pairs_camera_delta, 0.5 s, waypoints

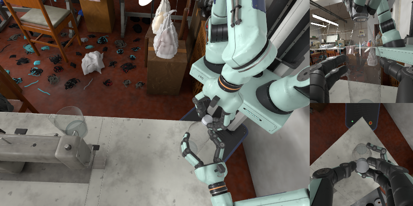R 181 50 610, -6 56 83, 71 61 -36, 22, tips 0 -23 176, 15 22 177, -15 22 178. L 172 132 710, -23 -84 49, 97 -16 18, 80, tips 0 57 176, 15 -46 178, -15 -46 178. Camera 850, 6 -56 -83

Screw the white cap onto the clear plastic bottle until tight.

R: position x=+3 y=+0 z=+1 rotation rx=-3.0 ry=+27.3 rz=+40.3 grip=-15 thumb thumb_x=+0 thumb_y=+19 thumb_z=-7 index index_x=+0 index_y=-15 index_z=-6 middle middle_x=+0 middle_y=-14 middle_z=-5 | L: position x=+0 y=+0 z=+0 rotation rx=+0.0 ry=+0.0 rz=-0.1 grip=-15 thumb thumb_x=+0 thumb_y=-7 thumb_z=-1 index index_x=+0 index_y=+5 index_z=+0 middle middle_x=+0 middle_y=+8 middle_z=-1
